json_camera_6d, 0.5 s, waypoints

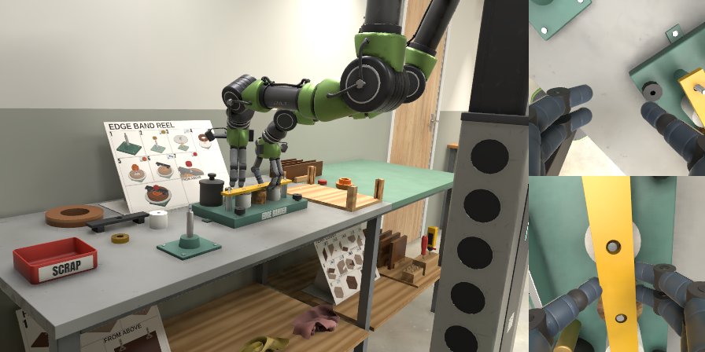R 5 27 1370, -5 98 19, 75 16 -64, 23, tips 0 -20 143, 12 21 146, -12 21 146. L -76 7 1137, -5 98 20, -15 -20 97, 44, tips 0 31 145, 12 -30 147, -12 -30 146. Base. Camera 380, 5 -98 -19
{"right": {"position": [0.005, 0.027, 1.370], "rotation": [0.661, -0.116, 0.741, 0.749, 0.162, -0.642], "gripper": 0.023, "thumb": [0.000, -0.020, 0.143], "index": [0.012, 0.021, 0.146], "middle": [-0.012, 0.021, 0.146]}, "left": {"position": [-0.076, 0.007, 1.137], "rotation": [-0.987, -0.022, -0.159, -0.151, -0.202, 0.968], "gripper": 0.044, "thumb": [0.000, 0.031, 0.145], "index": [0.012, -0.030, 0.147], "middle": [-0.012, -0.030, 0.146]}, "base": [0.000, 0.000, 0.000]}

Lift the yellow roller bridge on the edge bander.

{"right": {"position": [0.007, -0.005, 1.363], "rotation": [0.661, -0.116, 0.742, 0.749, 0.163, -0.642], "gripper": 0.008, "thumb": [0.000, 0.009, 0.128], "index": [0.012, -0.004, 0.136], "middle": [-0.012, -0.005, 0.135]}, "left": {"position": [-0.076, 0.007, 1.136], "rotation": [-0.988, -0.026, -0.151, -0.142, -0.201, 0.969], "gripper": 0.043, "thumb": [0.000, 0.031, 0.145], "index": [0.012, -0.029, 0.147], "middle": [-0.012, -0.030, 0.146]}, "base": [0.000, 0.000, 0.000]}
